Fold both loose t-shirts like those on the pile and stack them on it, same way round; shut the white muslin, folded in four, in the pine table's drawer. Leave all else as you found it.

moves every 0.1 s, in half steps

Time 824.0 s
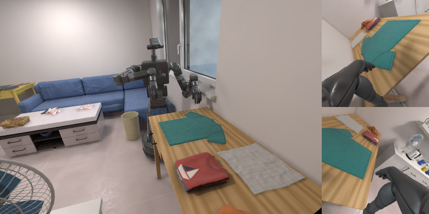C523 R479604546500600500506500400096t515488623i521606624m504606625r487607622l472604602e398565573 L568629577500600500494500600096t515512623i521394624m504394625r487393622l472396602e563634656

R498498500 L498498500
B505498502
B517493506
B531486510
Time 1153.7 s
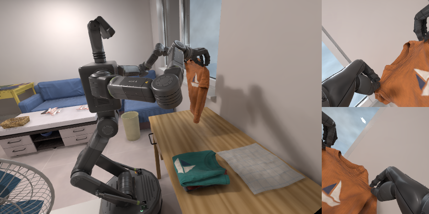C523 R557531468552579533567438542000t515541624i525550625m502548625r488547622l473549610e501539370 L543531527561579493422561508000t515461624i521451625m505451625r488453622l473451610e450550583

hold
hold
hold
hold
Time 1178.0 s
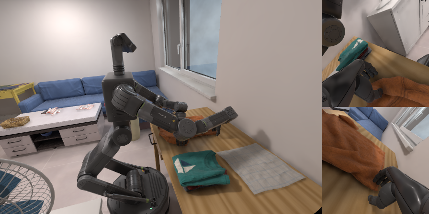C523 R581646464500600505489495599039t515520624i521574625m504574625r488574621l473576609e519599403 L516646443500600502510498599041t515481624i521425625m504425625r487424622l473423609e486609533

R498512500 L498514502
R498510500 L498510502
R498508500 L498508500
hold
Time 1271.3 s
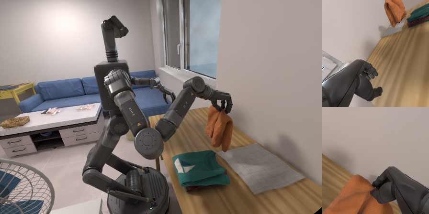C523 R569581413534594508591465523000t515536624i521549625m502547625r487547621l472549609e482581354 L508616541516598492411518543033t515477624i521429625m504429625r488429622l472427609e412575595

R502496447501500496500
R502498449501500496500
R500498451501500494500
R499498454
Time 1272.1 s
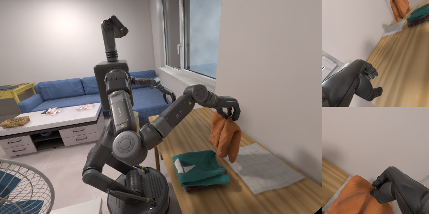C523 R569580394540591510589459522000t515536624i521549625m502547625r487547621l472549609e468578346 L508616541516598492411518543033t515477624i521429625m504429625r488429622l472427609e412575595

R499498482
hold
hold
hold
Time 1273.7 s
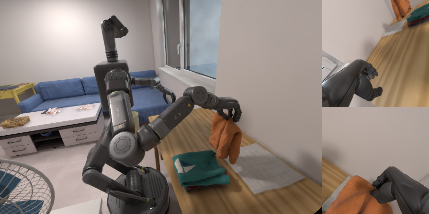C523 R569580392541591510588458522000t515536624i521549625m502547625r487547621l472549609e466578345 L508616541516598492411518543033t515477624i521429625m504429625r488429622l472427609e412575595

hold
hold
hold
hold
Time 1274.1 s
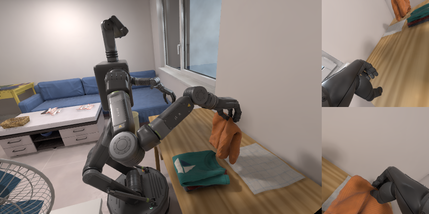C523 R569580392541591510588458522000t515536624i521549625m502547625r487547621l472549609e466578345 L508616541516598492411518543033t515477624i521429625m504429625r488429622l472427609e412575595

hold
hold
hold
hold
hold
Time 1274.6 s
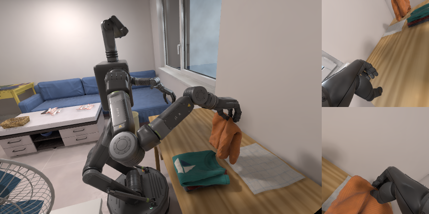C523 R569580392541591510588458522000t515536624i521549625m502547625r487547621l472549609e466578345 L508616541516598492411518543033t515477624i521429625m504429625r488429622l472427609e412575595

hold
hold
Re504516510
Re508540527
Re513558544
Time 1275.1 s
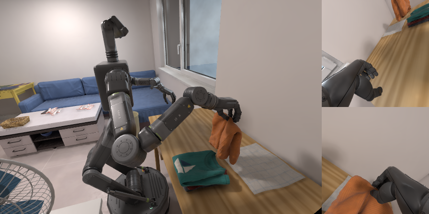C523 R569580392541591510588458522000t515536624i521549625m502547625r487547621l472549609e467582348 L508616541516598492411518543033t515477624i521429625m504429625r488429622l472427609e412575595

Re517562554
Re519560558
Re522556561
Re518544552
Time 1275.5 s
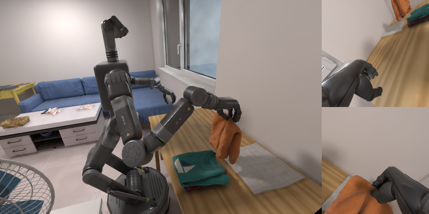C523 R569580392541591510588458522000t515536624i521549625m502547625r487547621l472549609e470594359 L508616541516598492411518543033t515477624i521429625m504429625r488429622l472427609e412575595

hold
hold
hold
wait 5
R498506500502498500500
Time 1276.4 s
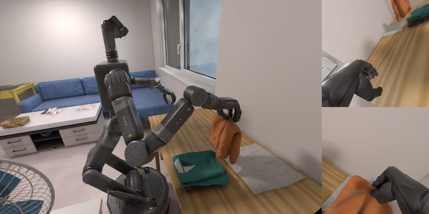C523 R569580392541591510588458522000t515536624i521549625m502547625r487547621l472549609e472597363 L508616541516598492411518543033t515477624i521429625m504429625r488429622l472427609e412575595

R498514500502496500500
R498518500500496500500
R496518499500496500500
R494520499500494500500
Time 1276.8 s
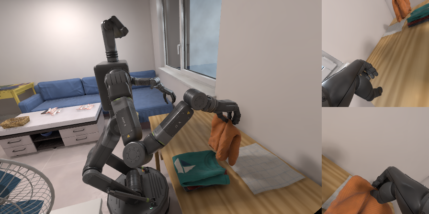C523 R568584392541590511587457524000t515536624i521549625m502547625r487547621l472549609e469598363 L508616541516598492411518543033t515477624i521429625m504429625r488429622l472427609e412575595

R492520499500494500500
R489520498500494500500
R487520496500494500500
R483522495500494500500
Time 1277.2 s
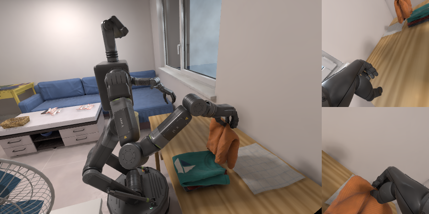C523 R566588391541590513586457528000t515536624i521549625m502547625r487547621l472549609e465599363 L508616541516598492411518543033t515477624i521429625m504429625r488429622l472427609e412575595

R477520496500494500500
R473514494
R470506493500498502500
R466502491
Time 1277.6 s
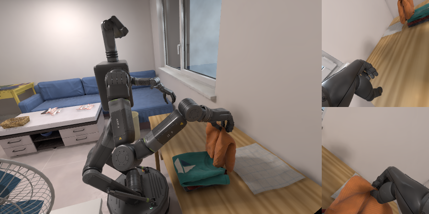C523 R561591390540591514585458531000t515536624i521549625m502547625r487547621l472549609e458601363 L508616541516598492411518543033t515477624i521429625m504429625r488429622l472427609e412575595

R462500492
R460502492
R460502490e461510508
R460506490
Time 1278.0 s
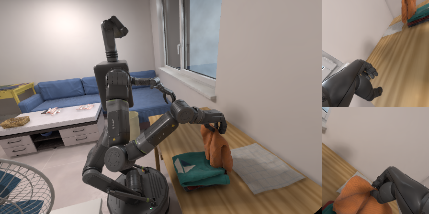C523 R552592388540591514585458531000t515536624i521549625m502547625r487547621l472549609e451602363 L508616541516598492411518543033t515477624i521429625m504429625r488429622l472427609e412575595

R462508492
R462512492
R462514492500502500500
R462516490
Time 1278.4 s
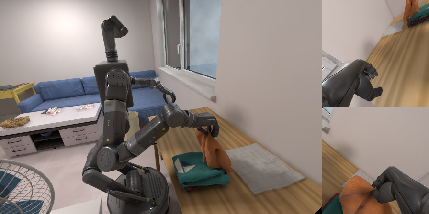C523 R544594386540591514585458530000t515536624i521549625m502547625r487547621l472549609e441604365 L508616541516598492411518543033t515477624i521429625m504429625r488429622l472427609e412575595

R464518492
R466520493
R468520493500502500500
R468522493
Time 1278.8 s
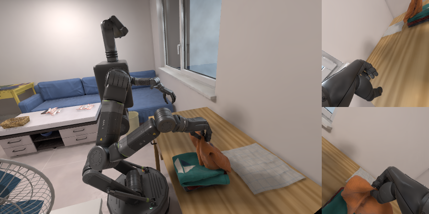C523 R537598384540590514586457529000t515536624i521549625m502547625r487547621l472549609e432605369 L508616541516598492411518543033t515477624i521429625m504429625r488429622l472427609e412575595

R468526493
R470528493
R472528492
R475526494500502502500
